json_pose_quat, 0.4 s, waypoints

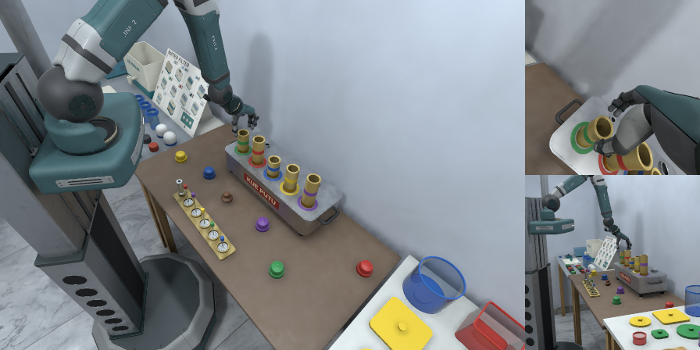R 459 291 227, 0 0 -100, 83 56 0, 59, tips 15 10 124, 24 84 125, 7 83 125. Camera 330 -589 900, 17 68 -72, 98 -18 6
{"arm": {"position": [0.459, 0.291, 0.227], "rotation": [0.001, -0.468, -0.884, 0.000], "gripper": 0.059, "thumb": [0.015, 0.010, 0.124], "index": [0.024, 0.084, 0.125], "middle": [0.007, 0.083, 0.125]}}

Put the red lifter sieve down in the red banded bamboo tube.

{"arm": {"position": [0.458, 0.291, 0.313], "rotation": [0.001, -0.469, -0.883, 0.000], "index": [0.024, 0.085, 0.125], "middle": [0.007, 0.084, 0.125]}}
